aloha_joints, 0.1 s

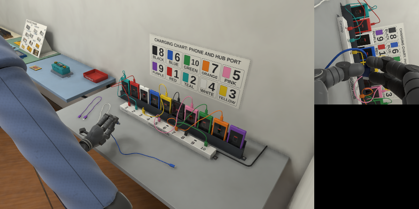R joints 15 50 -96 121 74 -6 35, 514 -144 967, 95 30 -1, 8 -22 97, 5, tips 0 -16 159, 15 8 161, -15 15 161. Torso joints 914. Base. Camera 36 -951 1661, 58 61 -54, 73 -69 1
[0.266, 0.870, -1.681, 2.113, 1.286, -0.098, 0.610, 0.03, 0.000, -0.016, 0.159, 0.015, 0.008, 0.161, -0.015, 0.015, 0.161, 0.914, 0.000, 0.000, 0.000]

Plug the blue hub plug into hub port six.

[0.239, 0.882, -1.577, 2.107, 1.235, -0.172, 1.019, 0.00, 0.000, -0.004, 0.152, 0.015, -0.002, 0.155, -0.015, 0.005, 0.155, 0.914, 0.000, 0.000, 0.000]
